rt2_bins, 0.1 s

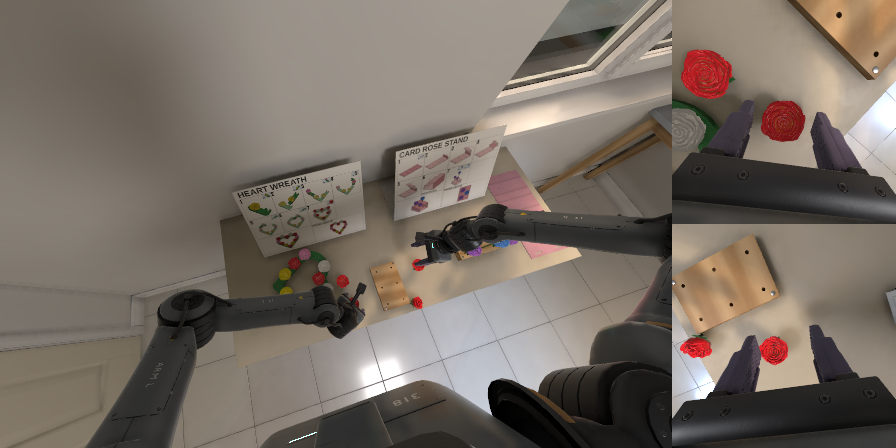R 317 -344 107, 7 29 -95, 97 -24 0, 57. L 225 -81 36, 15 -27 -95, -87 -50 0, 66. Base. Camera 214 -16 893, 35 -10 -93, -28 -96 0

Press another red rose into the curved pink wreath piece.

0 128 128 128 128 128 128 102 128 128 127 128 128 128 77 128 128 128
